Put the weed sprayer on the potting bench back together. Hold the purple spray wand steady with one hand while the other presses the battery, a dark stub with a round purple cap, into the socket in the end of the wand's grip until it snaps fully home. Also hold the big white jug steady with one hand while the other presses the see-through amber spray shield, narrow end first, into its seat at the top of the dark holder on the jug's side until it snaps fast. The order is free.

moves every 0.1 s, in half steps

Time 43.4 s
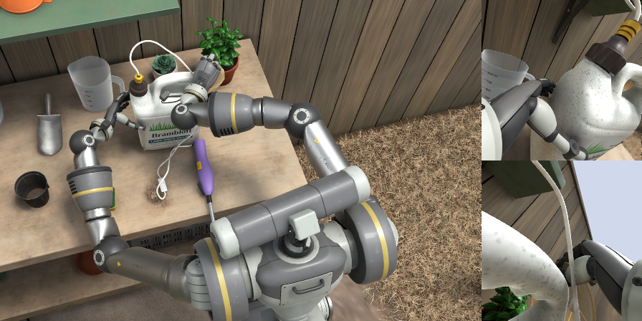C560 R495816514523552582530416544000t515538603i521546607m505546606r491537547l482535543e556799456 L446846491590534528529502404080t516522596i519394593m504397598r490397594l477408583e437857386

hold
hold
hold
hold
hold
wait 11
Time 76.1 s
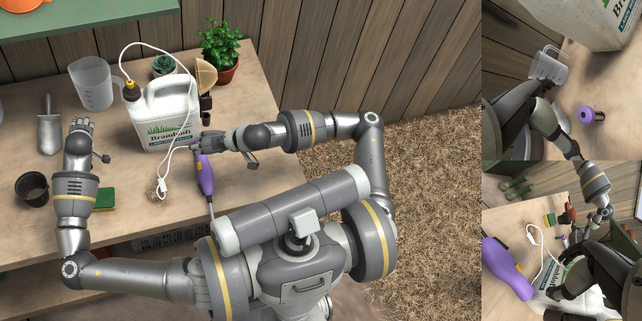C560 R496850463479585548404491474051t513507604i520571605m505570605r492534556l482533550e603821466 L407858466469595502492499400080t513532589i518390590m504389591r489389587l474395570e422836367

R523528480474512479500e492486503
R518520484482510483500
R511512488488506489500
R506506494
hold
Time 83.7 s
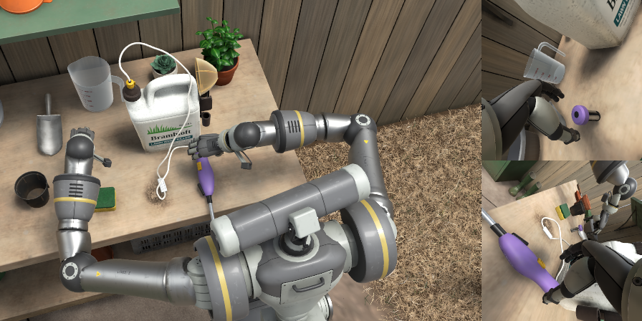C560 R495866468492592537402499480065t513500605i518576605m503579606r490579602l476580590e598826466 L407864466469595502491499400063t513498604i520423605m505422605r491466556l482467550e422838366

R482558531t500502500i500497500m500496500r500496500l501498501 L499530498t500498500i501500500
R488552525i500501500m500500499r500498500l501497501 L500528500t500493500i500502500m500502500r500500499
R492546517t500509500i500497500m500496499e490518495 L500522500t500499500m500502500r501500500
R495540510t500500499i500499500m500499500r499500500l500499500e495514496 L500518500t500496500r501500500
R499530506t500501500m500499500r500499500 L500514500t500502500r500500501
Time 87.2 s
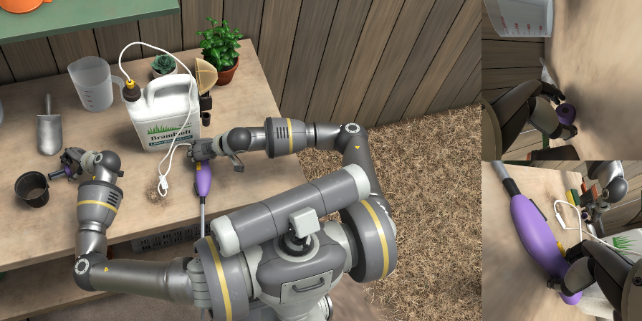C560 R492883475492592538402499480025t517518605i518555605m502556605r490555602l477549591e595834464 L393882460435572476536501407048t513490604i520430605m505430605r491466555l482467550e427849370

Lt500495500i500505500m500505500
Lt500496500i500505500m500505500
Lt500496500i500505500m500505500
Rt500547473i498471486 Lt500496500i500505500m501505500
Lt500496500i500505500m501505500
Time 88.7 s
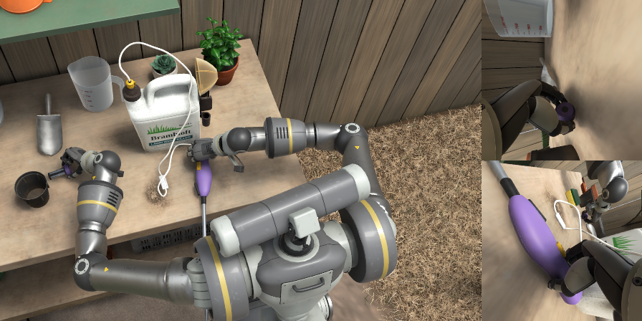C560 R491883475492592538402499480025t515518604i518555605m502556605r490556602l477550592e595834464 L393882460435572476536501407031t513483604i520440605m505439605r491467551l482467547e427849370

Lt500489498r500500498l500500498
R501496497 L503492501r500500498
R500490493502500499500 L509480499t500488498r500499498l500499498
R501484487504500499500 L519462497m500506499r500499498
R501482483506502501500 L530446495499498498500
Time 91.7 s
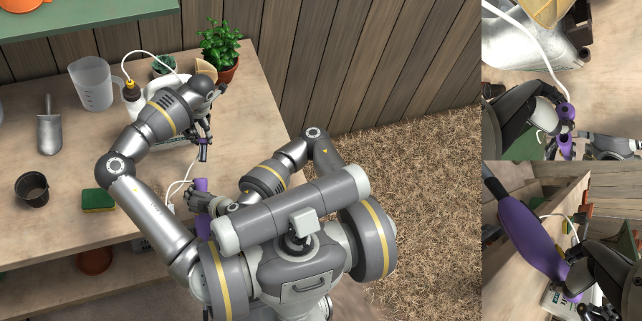C560 R492864432497566575400505492026t511516604i519553605m504556605r490557602l477552592e569834460 L493844466540579453571441461031t513483604i520440605m505439605r492464547l482465543e444796413

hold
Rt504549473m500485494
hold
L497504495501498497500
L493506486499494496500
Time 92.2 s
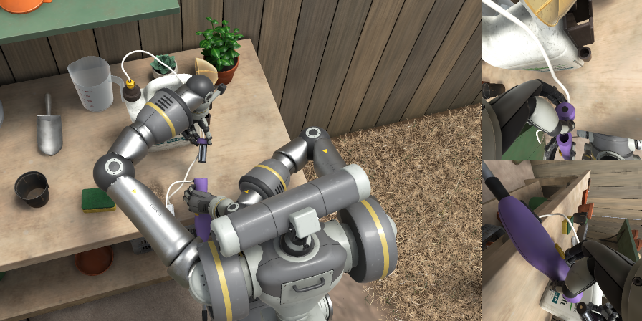C560 R492864432497566575400505492026t511517604i519553605m504556605r490557602l477552592e569834460 L493844465541579454571441462031t513483604i520440605m505439605r492464547l482465543e443796412

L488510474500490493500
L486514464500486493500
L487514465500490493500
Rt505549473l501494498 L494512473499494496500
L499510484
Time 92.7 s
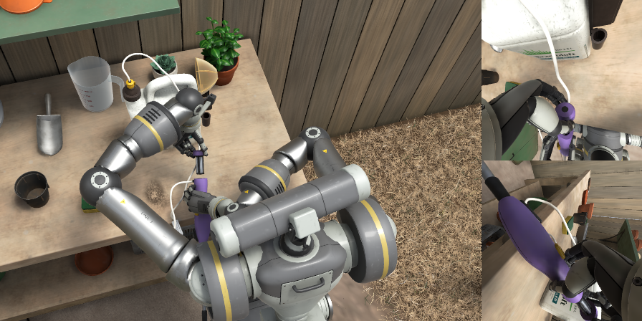C560 R492864432497566575400505492026t512516604i519553605m505556605r490557602l477552592e569834460 L490847457550576458570436468031t513483604i520440605m505439605r492464547l482465543e436799405

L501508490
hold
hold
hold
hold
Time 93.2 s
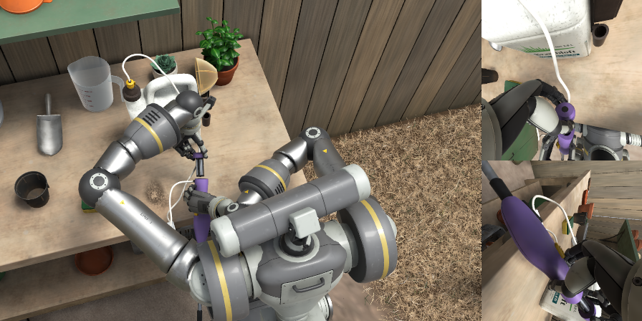C560 R492864432497566575400505492026t513516605i519554605m505555605r490556602l477551591e569834460 L490848456550576458570436468031t513483604i520440605m505439605r492464547l482465543e435800404

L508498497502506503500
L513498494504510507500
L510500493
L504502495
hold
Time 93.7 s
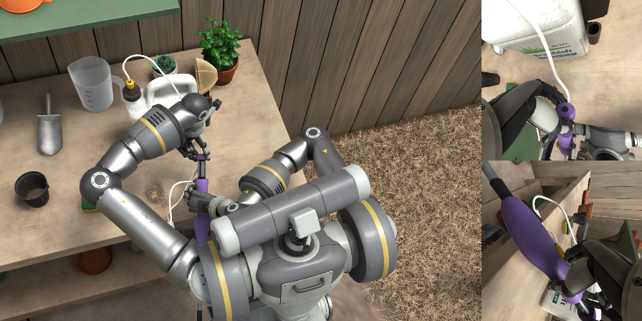C560 R492864432497566575400505492026t513516605i519554605m505555605r490556602l477551591e569833460 L492848455546578457571439464031t513483604i520440605m505439605r492464547l482465543e436799405

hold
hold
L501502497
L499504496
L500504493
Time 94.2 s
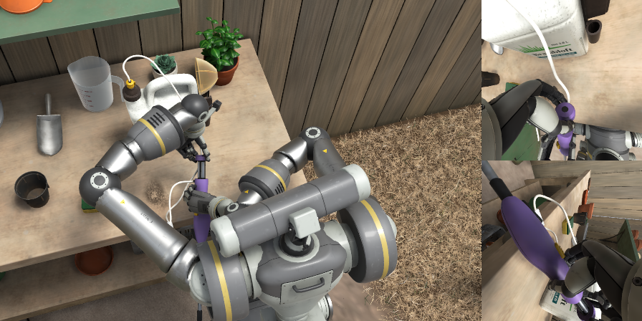C560 R492864432497566575400505492026t513516605i519554605m505555605r490556602l477551591e569834460 L492849455546578457571439464031t513483604i520440605m505439605r492464547l482465543e436799405

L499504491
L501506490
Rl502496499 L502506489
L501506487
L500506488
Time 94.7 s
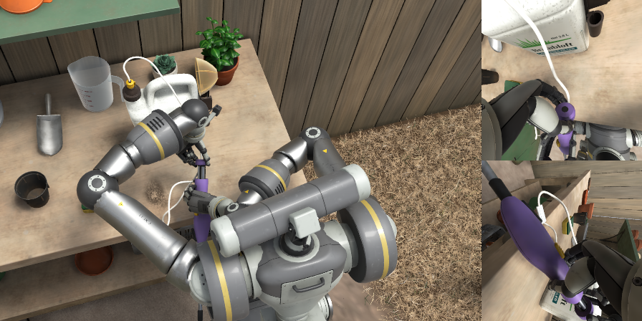C560 R492864432497566575400505492026t513516605i519554605m505555605r490556602l478551591e569834460 L492850452546578457571439464031t513483604i520440605m505439605r492464547l482465543e434800403

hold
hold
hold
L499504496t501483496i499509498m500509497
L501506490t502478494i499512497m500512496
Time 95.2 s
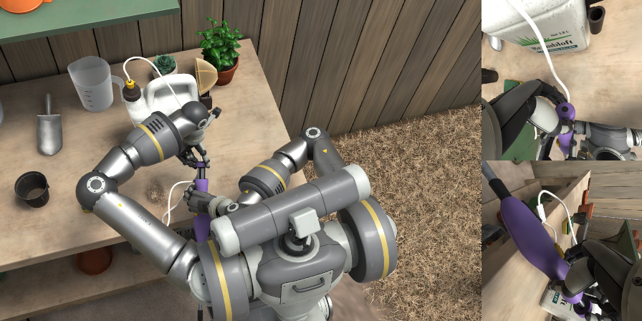C560 R492864432497566575400505492026t513516605i519554605m505556605r490556602l478551591e569834460 L492851451546578457571439464030t513483604i520440605m505439605r492464547l482465543e434800403

L501506490t502477494
L501506490t501477493i499512497
L501508487t501476493
L501508487i498512497m499511496
L501510487e497496495
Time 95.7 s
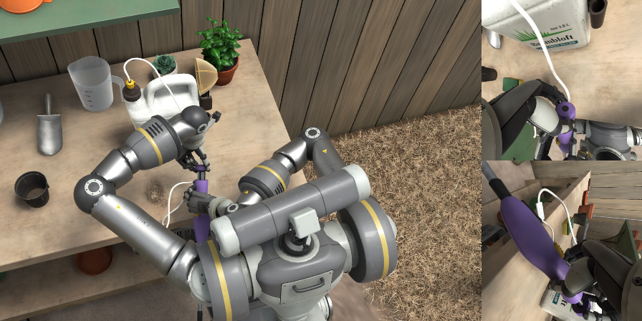C560 R492864432497566575400505492026t514516605i519554605m505556605r490556602l478551591e569834460 L492852448546578458571439464029t514482604i521440605m505441605r492464547l482465543e433801401

L501510487
hold
hold
hold
L500508488
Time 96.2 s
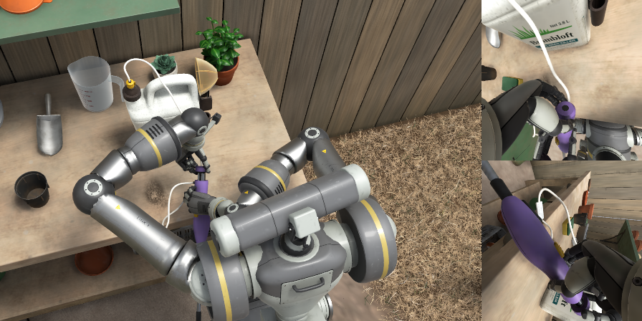C560 R492865432497566575400505491026t514517605i519554605m505555605r490556602l478551591e568834460 L492853447546578458571439464028t515482604i521440605m505443605r492464547l482465543e432800401

R501496504 L499512484
L500514481
Ri497473486r501495499l500497499 L501514480
hold
hold
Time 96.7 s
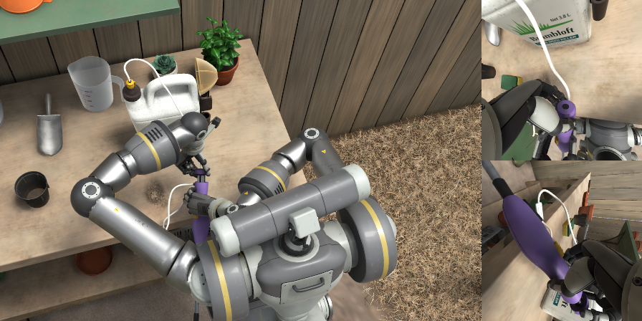C560 R492865431497566575401505491025t516517604i519554605m505556605r491556602l479550591e568834460 L492854445546578458571439464026t517481604i521439605m505446603r492464547l482465543e431801399

L501510490
hold
Li498514497m500506498
L501506497t497485497i498508499m500501500r500500501l500500501
L499500503t496501500i499497500m501490502r500501503l501503503
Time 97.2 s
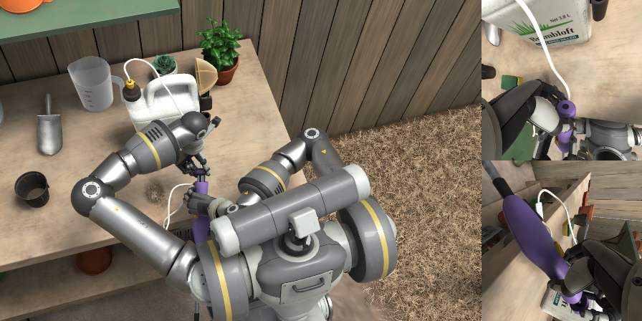C560 R492865431497566575401505491025t516517604i519554605m505556605r491556602l478550591e568834460 L492854446546578458571439464027t517481604i521439606m505445604r492464548l481465543e431801399

L502498506t496511500i499490500m501483502r500502507l501502506
L501496509t496513500i499489500m501482501r500501504
Lt498513500i499489499m500489500
L501498504t499506500i499493499m500496500r500500502
L499498503t500501500i500498500l500500501
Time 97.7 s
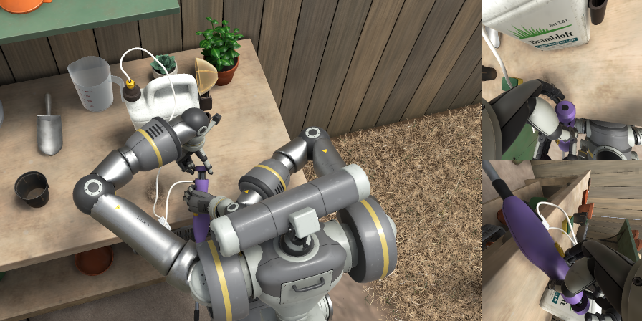C560 R492864432497566575400505492025t514517604i518554605m505556605r491556602l478551591e569834460 L492853447546578457571439464056t512495604i519425605m506427605r492466553l482467549e432801401

Li500501500
L499498503r500500502l500500501
L501496504i500502500
L500494507
L500492512
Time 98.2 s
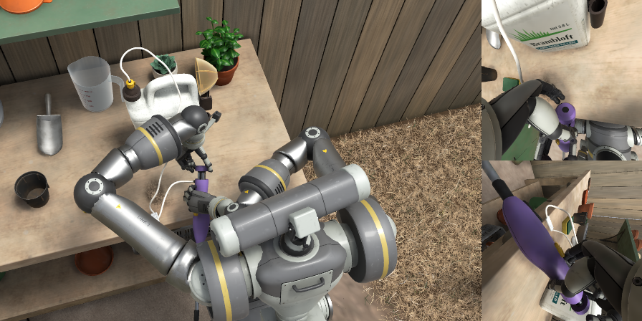C560 R492864432497566575400505492025t514517604i518554605m505556605r491556602l478551591e569834460 L492852449546578457571439464054t512494604i520427605m506427605r492466556l482467550e433801401

L500488519500502500500
L499484524500506500500
L501486523499514503500
L500490519499522503500
L502492513501530502500
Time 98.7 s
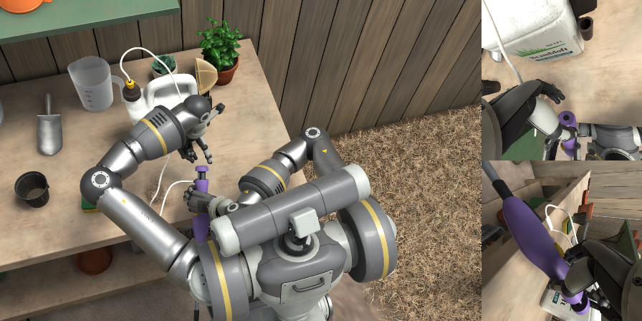C560 R492864432497566575400505492025t514517604i518554605m505556605r491556602l478551591e569834460 L492849454539578451566440456054t512494604i520427605m506427605r492466556l482467550e436799405

L503494508501534502500
L504494507499536503500
L503496508499536503500e513490513
L503496508499536503500
L502494506499536503500
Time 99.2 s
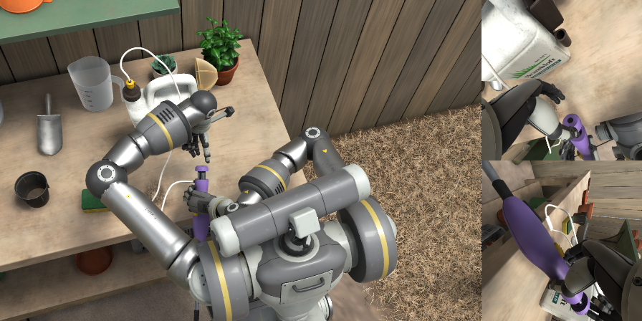C560 R492864432497566575400505492025t514517604i518554605m505556605r491556602l478551591e569834460 L492847456519579441549441436054t512494604i520427605m506427605r492466556l482467550e439798409

L502494506499534503500
L502496506499532503500
L503496505498526501500
Rt501549473m499485493l501498500 L504498502500518500500
hold
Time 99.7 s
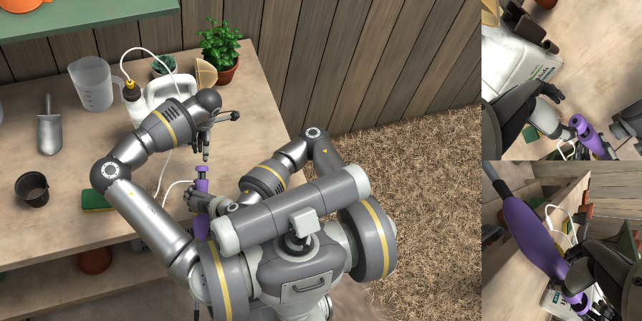C560 R492864432497566575400505492025t514517604i518554605m503555605r491556602l478551591e569834460 L492847457503579438533441426054t512494604i520427605m506427605r492466556l482467550e441797411

L500500500500502500500
hold
hold
hold
Lt514493501i501492499m500497500r500500501
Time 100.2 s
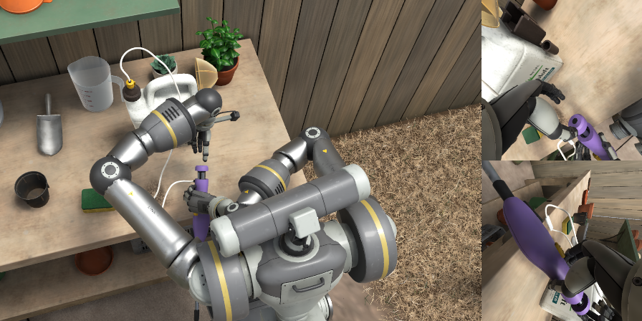C560 R492864432497566575400505492025t514517604i518554605m502556605r491556602l477551591e569834460 L492847457503579438533441426054t513494604i520427605m506427605r492466556l482467550e441797411

Lt536475496i501478495m500486500r500502512l500501505
Lt546455482i502461484m499463494r497480539l497494525
Lt533440467i502462479m498456487r494438540l489465537
Lt499438461i501477485m498465485r494412512l483435520
Lt487458472m499481488l484439500
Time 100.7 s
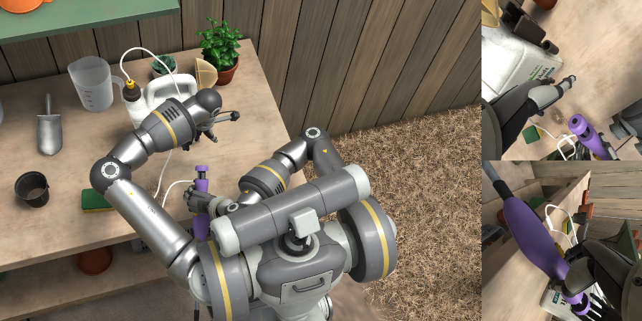C560 R492864432497566575400505492025t514517604i518554605m502556605r491556602l477551591e569834460 L492847457503579438533441427030t559425570i522384586m504380593r486398596l468423588e441797411

Lt487479485i500496496r500472488l495461485
Lt496498499i497506506m500502502r500496497l500491493
Lt498512508i493530520m499535516r500518511l502502502
Lt492525512i493559523m500574503r503560509l505530512
Lt481534508i496568513m501579473r505579480l512559498
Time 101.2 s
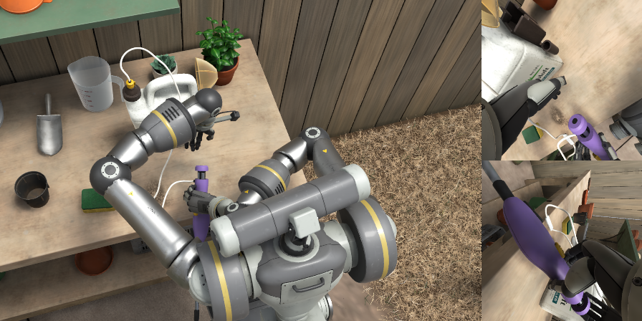C560 R492864432497566575400505492025t514517604i518554605m502556605r491556602l477551591e569834460 L492847457503579438533441426000t544429573i515423607m503429604r487422601l469418585e441797411

Lt473536497i498546502m502552458r505562459l514559474
Lt479526494m502518467r503527460l506538466
Lt486516495i500507498m501503487l504510474
Lt493508498m500501496r500500494l503501492
L501500497t496502498i500502500l501500496
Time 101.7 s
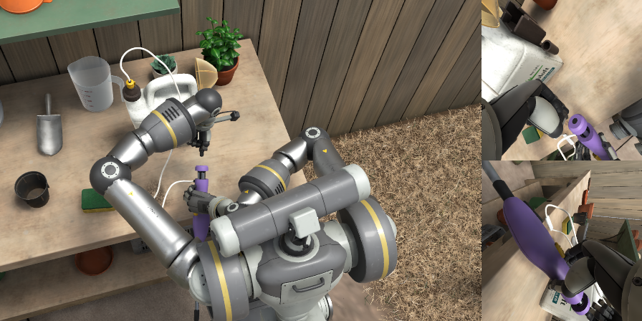C560 R492864432497566575400505492025t514517604i518554605m502556605r491556602l477551591e569834460 L492847457503579438533441426000t520462569i514459605m505463563r492467557l481468552e441797411

L500504488t499501499i500501500l501500498
L501508480t499500499
L500510478
L501510483
L500508486
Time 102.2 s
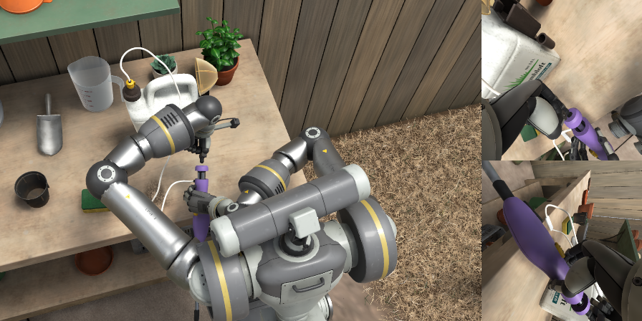C560 R492864432497566575400505492025t514517604i518554605m502556605r491556602l477551591e569834460 L492849452503579438533441426000t518463568i514460605m505463563r491466556l481468550e439798409

L500508488
L500508488
L500508486
Rt500549473r500495499l500497499 L501510483
L501514480
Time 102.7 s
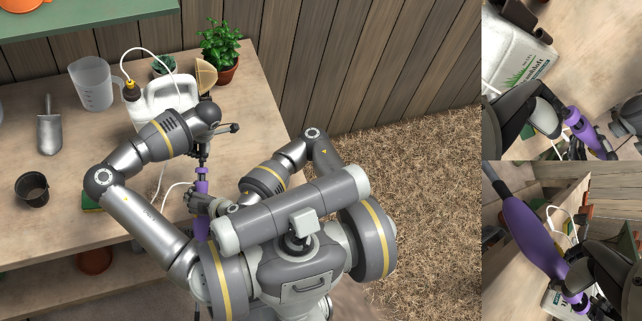C560 R492865431497566575401505491025t514517604i518554605m502555605r491556602l477551591e568834460 L492850450503579439533442426000t518462568i514460605m505463563r491466556l481468550e437799407

L502516477
L501518476
L500520474
L500520474e492502491
L501520476
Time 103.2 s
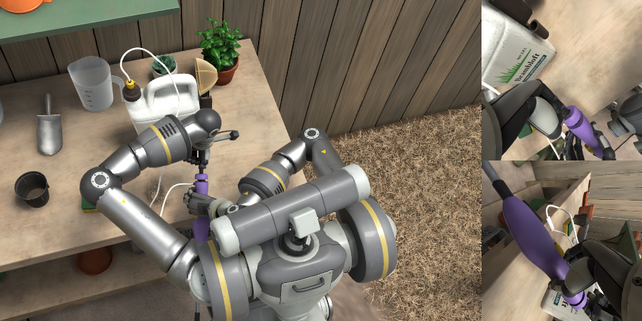C560 R492865431497566575401505491025t514517604i518554605m502555605r491556602l477551591e568834460 L492852446503579439533442426000t518463568i514460605m505463563r491466556l481468550e436800405

L502518477
hold
hold
Rt506549472i498473487r499493498l500499500
Li500499500
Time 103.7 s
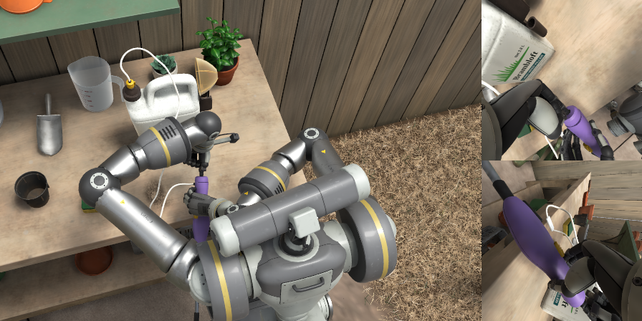C560 R492865431497566575401505491025t516517604i518554605m503555605r490555602l478551591e568834460 L492853445503579439533442426000t518463568i515460604m505463563r491466556l481468550e435800405

L501512487
L499512484i500498501
Rt500547473i498472486r501493498 L497514481i500498501
L497518478i499497501
Rt499546473 L497520478
